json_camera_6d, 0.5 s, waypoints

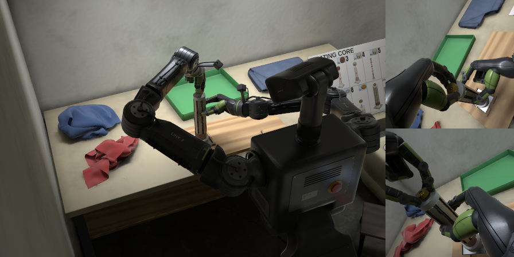R 37 -71 1724, -92 37 14, -12 -60 79, 40, tips 16 24 124, 23 80 129, 7 77 125, -10 43 55, -22 42 50. L 23 -137 1676, 4 78 62, -19 61 -77, 15, tips 21 -31 124, 24 -63 125, 6 -60 124, -10 -43 55, -22 -42 51. Base. Camera 1180, -4 -79 -62
{"right": {"position": [0.037, -0.071, 1.724], "rotation": [-0.374, -0.709, -0.598, -0.120, -0.602, 0.789], "gripper": 0.040, "thumb": [0.016, 0.024, 0.124], "index": [0.023, 0.080, 0.129], "middle": [0.007, 0.077, 0.125], "ring": [-0.010, 0.043, 0.055], "little": [-0.022, 0.042, 0.050]}, "left": {"position": [0.023, -0.137, 1.676], "rotation": [0.981, 0.090, -0.173, -0.192, 0.613, -0.767], "gripper": 0.015, "thumb": [0.021, -0.031, 0.124], "index": [0.024, -0.063, 0.125], "middle": [0.006, -0.060, 0.124], "ring": [-0.010, -0.043, 0.055], "little": [-0.022, -0.042, 0.051]}, "base": [0.000, 0.000, 0.000]}

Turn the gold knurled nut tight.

{"right": {"position": [0.036, -0.071, 1.724], "rotation": [-0.374, -0.710, -0.596, -0.119, -0.601, 0.791], "gripper": 0.025, "thumb": [0.017, 0.051, 0.116], "index": [0.023, 0.082, 0.128], "middle": [0.006, 0.055, 0.118], "ring": [-0.010, 0.043, 0.055], "little": [-0.022, 0.042, 0.050]}, "left": {"position": [0.023, -0.137, 1.675], "rotation": [0.952, 0.158, -0.263, -0.305, 0.598, -0.741], "gripper": 0.000, "thumb": [0.013, -0.061, 0.111], "index": [0.022, -0.047, 0.120], "middle": [0.006, -0.049, 0.118], "ring": [-0.011, -0.044, 0.055], "little": [-0.021, -0.041, 0.051]}, "base": [0.000, 0.000, 0.000]}
